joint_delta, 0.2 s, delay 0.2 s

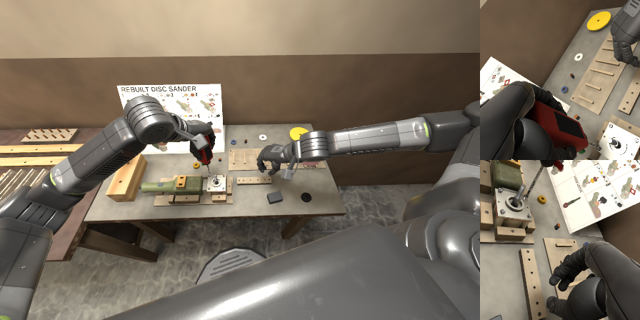R joints 93 71 -123 130 42 -36 46, 357 -221 112, 0 0 -100, 82 57 1, 13, tips 15 33 125, 24 61 126, 7 61 125, -9 41 66, -21 39 59. L joints 63 24 -62 113 52 -82 31, 421 -19 226, 0 0 -100, -70 72 0, 36, tips 15 -21 124, 21 -71 126, 4 -72 125, -13 -71 122, -28 -67 109. Torso joints 358. Base. Head -17 53. Camera 65 -24 641, 56 -18 -81, -30 -95 0

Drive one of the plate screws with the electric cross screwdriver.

R500500500500500500500501t500500500i500501500m500500500r500500500l500500500 L496501498501496502500485t502464487i499522493m500512496r500507498 B500500500
